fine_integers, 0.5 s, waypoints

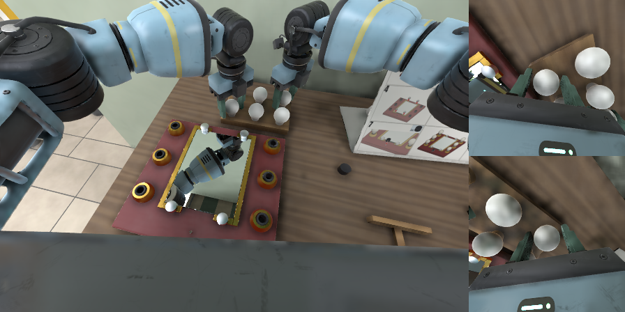R 652 -136 846, 0 0 -100, 64 -77 -1, 57. L 609 25 845, 0 0 -100, 62 -79 -1, 57. Base. Camera 203 2 1230, 52 2 -85, 4 -100 0
65223,-13633,84580,-29520,-10604,39,5712,60928,2488,84477,-29639,-10261,27,5674,0,0,0

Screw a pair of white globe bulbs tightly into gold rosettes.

65227,-13627,84576,-29514,-10606,20,3232,60926,2498,84557,-29652,-10263,20,3282,0,-9,-1
